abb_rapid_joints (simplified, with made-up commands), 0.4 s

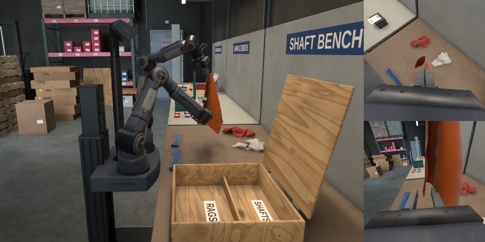R joints -63 54 -48 102 116 78 -131, 425 212 1019, 4 99 -14, 100 -4 0, 34. L joints -51 9 -22 70 -47 93 58, 458 241 1245, 44 37 -82, 65 -76 1, 2. Torso joints 436. Base. Camera 294 -1454 1374, 0 97 -23, 100 -1 -1
T_ROB_R: MoveAbsJ [-63.4,54.0,-48.1,102.2,116.0,77.5,-130.6], v10, fine, tool0;
T_ROB_R: g_MoveTo 33.6;
T_ROB_L: MoveAbsJ [-51.2,8.7,-22.3,69.8,-46.5,93.5,57.9], v10, fine, tool0;
T_ROB_L: g_MoveTo 2.1;
Set_torso [436.0];
Set_base [0.0,0.0,0.0];

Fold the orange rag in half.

T_ROB_R: MoveAbsJ [-63.9,54.8,-47.1,100.8,117.0,76.0,-130.0], v40, fine, tool0;
T_ROB_L: MoveAbsJ [-51.2,8.7,-22.3,69.9,-46.5,93.4,57.9], v10, fine, tool0;
T_ROB_L: g_MoveTo 0.0;
Set_base [-0.2,0.0,0.0];
